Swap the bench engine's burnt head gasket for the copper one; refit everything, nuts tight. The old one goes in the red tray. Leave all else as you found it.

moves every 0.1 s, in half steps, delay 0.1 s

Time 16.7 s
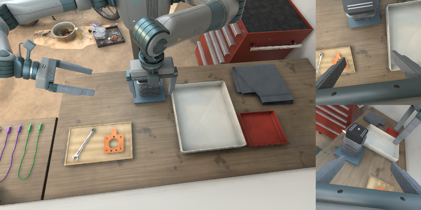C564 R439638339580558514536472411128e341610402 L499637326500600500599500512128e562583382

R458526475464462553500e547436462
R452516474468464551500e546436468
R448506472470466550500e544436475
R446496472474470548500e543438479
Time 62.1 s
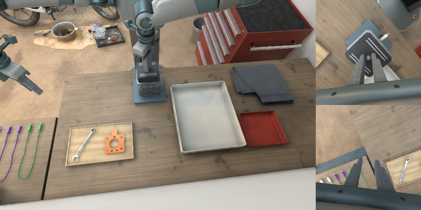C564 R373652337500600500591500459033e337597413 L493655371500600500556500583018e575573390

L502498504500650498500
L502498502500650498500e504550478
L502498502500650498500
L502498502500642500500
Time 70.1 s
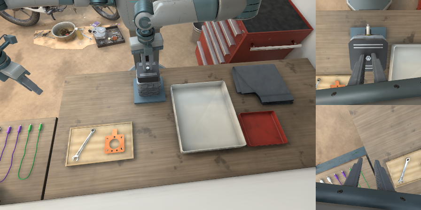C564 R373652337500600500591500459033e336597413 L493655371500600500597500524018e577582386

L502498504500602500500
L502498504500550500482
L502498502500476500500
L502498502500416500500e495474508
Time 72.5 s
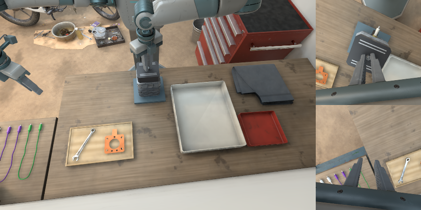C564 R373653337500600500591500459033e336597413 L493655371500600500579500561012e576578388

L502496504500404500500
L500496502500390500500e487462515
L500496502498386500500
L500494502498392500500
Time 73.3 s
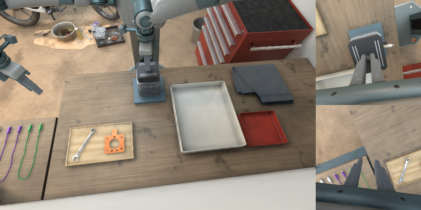C564 R373652337500600500591500459033e337597413 L493654371501600499499501600012e573569392

hold
hold
L500494500
L500488500
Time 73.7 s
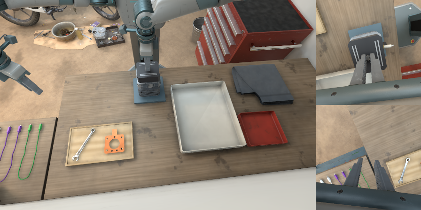C564 R373653337500600500591500459033e337597413 L493654371500600500497500600012e574569392

L502482502
L504476504
L523472508498504500500
L547470516500510500500e542488523
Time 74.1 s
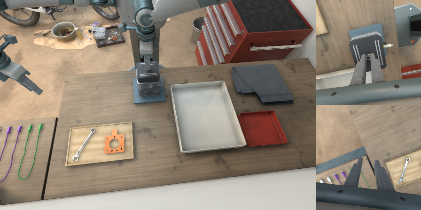C564 R373653337500600500591500459033e336597413 L493652371500600500498500600012e574568393

L586482526500518500500
L619500535500526500500
L639530540500532500500
L644554541502534498500e632554542
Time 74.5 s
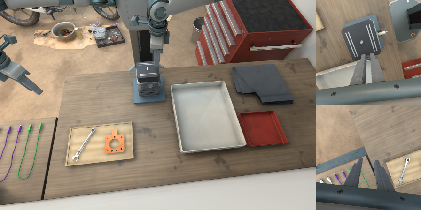C564 R373653337500600500591500459033e336597413 L507649375500600499508501600012e585567398

L639576540502534498500e624566543
L633588538502534498500e618572547
L629596538500534498500e614580551
L629600538500534498500e615586559
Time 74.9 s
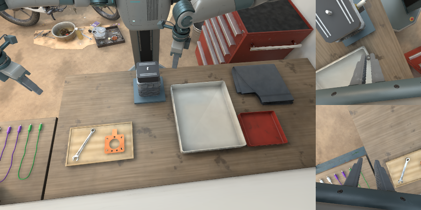C564 R373653337500600500591500459033e336597413 L529662381500600499527501596012e607577405

L631600540500536498500e609588568
L629602538500536500500e604588578
L625604537500536500500
L617610535500534498500
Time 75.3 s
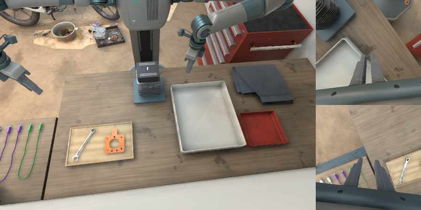C564 R373652337500600500591500459033e336597413 L547676386500600499544501590012e625591416

L603614530500530498500
L582616526500528498500
L556602518500520498500e530560532
L533580512e515542513
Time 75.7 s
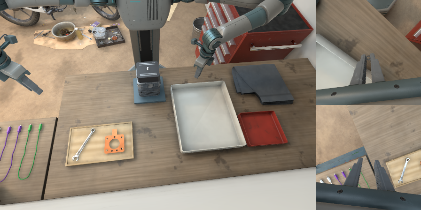C564 R374652337500600500591500459033e336597413 L566697391500600500560500580012e638605429

L514552505e502524498
L506530502500502500500e500514496
L502514502
hold
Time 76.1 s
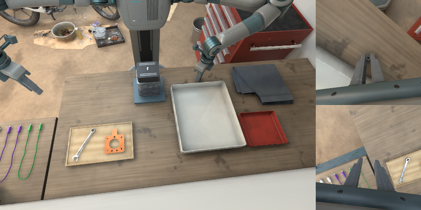C564 R373653337500600500591500459033e336597413 L569706391500600500563500578012e639611430

hold
hold
L500500502500500500510
L500500502500500500506
hold
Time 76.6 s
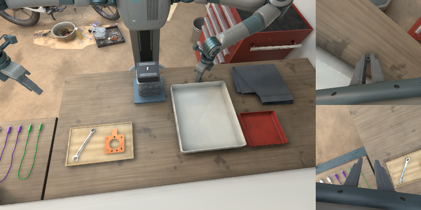C564 R373652337500600500591500459033e336597413 L569706391500600500563500577020e639611430

hold
L500490502
L500474502
L498442502
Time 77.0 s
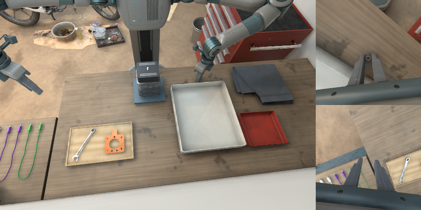C564 R374652337500600500591500459033e336597413 L569706391500600500563500577018e639611430

L492402501500502500500
L474374496500510500500e486434495
L443364486500520500500e465418467
L412366479500530500540e439406436
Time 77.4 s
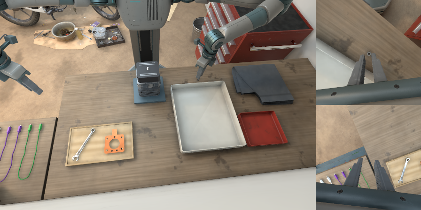C564 R374652337500600500591500459033e336597413 L567693391500600499564500577018e639605432

L390372472500536500540
L377376469500540500540
L371378470500542500540
L367382468500544500540e387418416
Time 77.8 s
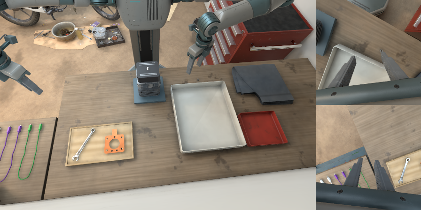C564 R373653337500600500591500459033e337597413 L552672387500600499577500564072e629590421

L363390468500544500530e382422421
L357406465500544500500e372434419
L347430463500544500500e361452416
L339456460500544502500e353472413
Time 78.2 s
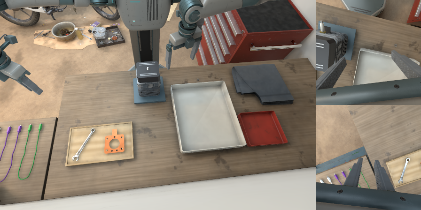C564 R373652337500600500591500459033e336597413 L530654381501600499590500543128e610577408

L334478458500544502500e347488415
L351490461500538502500e360500426
L379496469498530502500e385506445
L420498480498520502500e423508466
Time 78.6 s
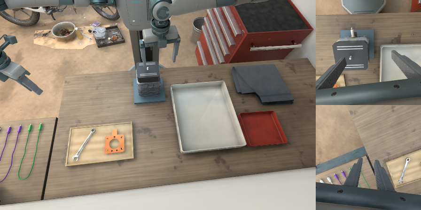C564 R373653337500600500591500459033e336597413 L504648374501600500598499520128e585573394

L459500491
hold
hold
hold
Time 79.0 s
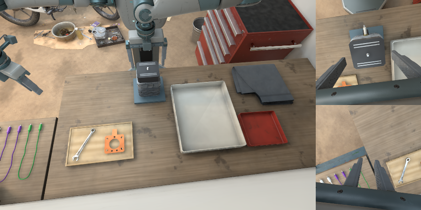C564 R373653337500600500591500459033e337597413 L493648371500600500599500511128e576573390

hold
L500514502
L502532502500502500500
L502558502
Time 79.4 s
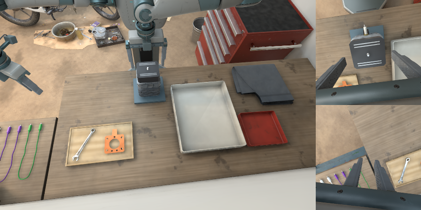C564 R373653337500600500591500459033e337597413 L493649371500600499599500511128e576574390

L502574502
L502566502
L500548502
L500524504
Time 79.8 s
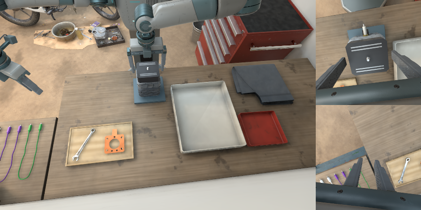C564 R373653337500600500591500459033e336597413 L493658371500600500599500510128e576580387

hold
hold
hold
hold
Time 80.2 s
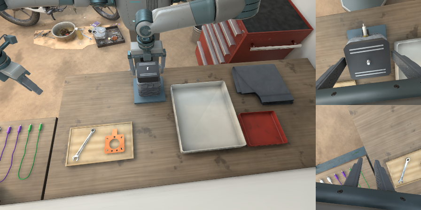C564 R373653337500600500591500459033e336597413 L493662371500600500599500510128e576581386

L502498502500500500464
hold
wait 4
L502494502
L502484502
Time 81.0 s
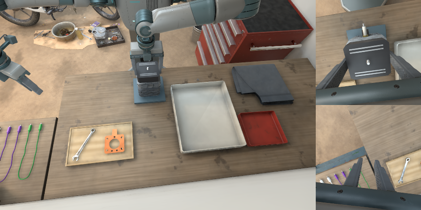C564 R373653337500600500591500459033e336597413 L493662371500600500599500510107e576581386

L502466502e497480508
L502446504
L502430504
L500420504
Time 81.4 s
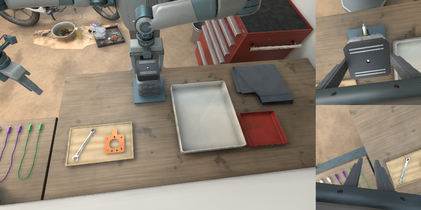C564 R373653337500600500591500459033e336597413 L493657371500600500599500510107e576579387

L500430502
L502446502
L502468504
hold
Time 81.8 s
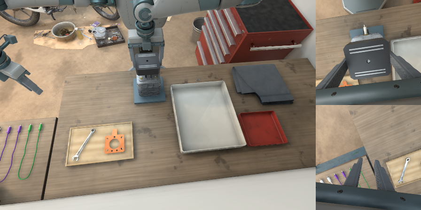C564 R373652337500600500591500459033e336597413 L493647371500600500599500510107e576574390

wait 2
L502496502
hold
L494494500
L478490500
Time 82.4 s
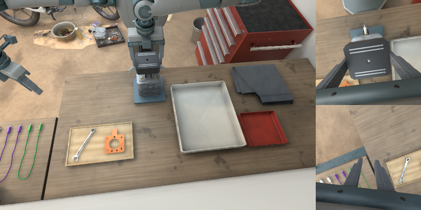C564 R373653337500600500591500459033e337597413 L493646371500600500599500510107e576573390

L446488496e441492486
L405490491e402490479
L373500486e372498474
L356520483e357514471
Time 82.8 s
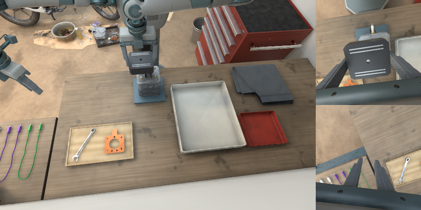C564 R374652337500600500591500459033e336597413 L483645370500600500599500510107e568572389

L362550484e363534470
L379584487e377554469
L403614489e397572468
L423636492e417584468
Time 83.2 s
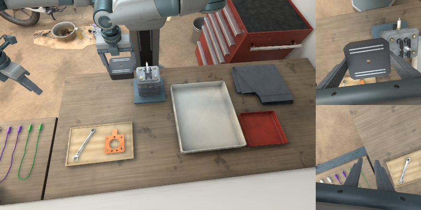C564 R373653337500600500591500459033e336597413 L461654367501600500599499510107e546575384

L439650495e430590471
L450658496498502502500
L458656497
L464648499
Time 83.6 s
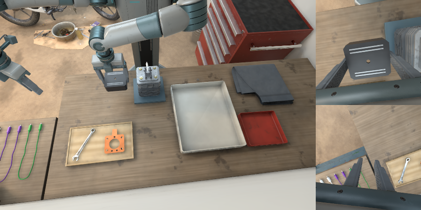C564 R373653337500600500591500459033e337597413 L451678365500600500600500510107e533589379

L474626500
L484600501
L494568500
L498542502
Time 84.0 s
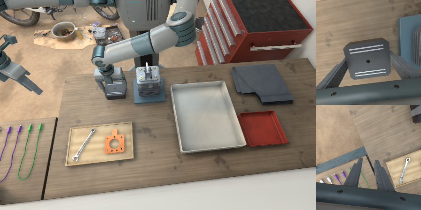C564 R373653337500600500591500459033e337597413 L446698365500600500600500509107e527603377

L502520502
hold
hold
L502498502498500500500
hold
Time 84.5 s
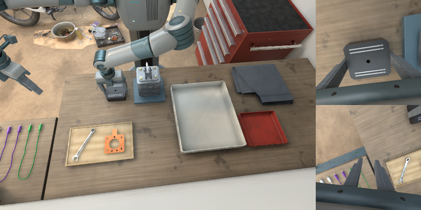C564 R373653337500600500591500459033e337597413 L446702365500600499600500509107e526607376

hold
L502500502498500500520
hold
hold
L500498504500500500500
